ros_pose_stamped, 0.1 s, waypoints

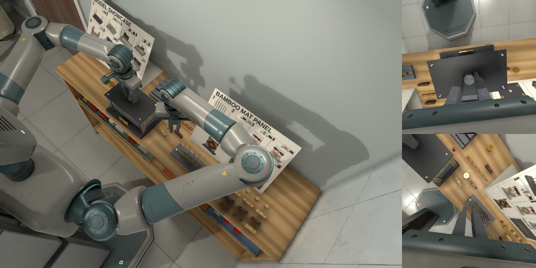R 478 -204 203, 0 0 -100, 50 -87 0, 14. L 532 61 150, -1 0 -100, 15 99 0, 29. Base. Camera 73 -467 1141, 42 15 -89, 50 -86 9
right_pose: {position: {x: 0.4782, y: -0.2037, z: 0.2028}, orientation: {x: 0.967, y: 0.256, z: 0.002, w: 0.001}}
right_gripper: {position: 0.0139}
left_pose: {position: {x: 0.5325, y: 0.0608, z: 0.1500}, orientation: {x: -0.075, y: -0.997, z: -0.001, w: 0.003}}
left_gripper: {position: 0.0290}
base: {forward: 0.0000, left: 0.0000, turn_left: 0.000}

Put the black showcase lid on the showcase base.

right_pose: {position: {x: 0.4813, y: -0.2192, z: 0.2078}, orientation: {x: 0.966, y: 0.260, z: 0.003, w: -0.001}}
right_gripper: {position: 0.0379}
left_pose: {position: {x: 0.5325, y: 0.0608, z: 0.1480}, orientation: {x: -0.075, y: -0.997, z: -0.003, w: 0.003}}
left_gripper: {position: 0.0430}
base: {forward: 0.0000, left: -0.0002, turn_left: -0.001}
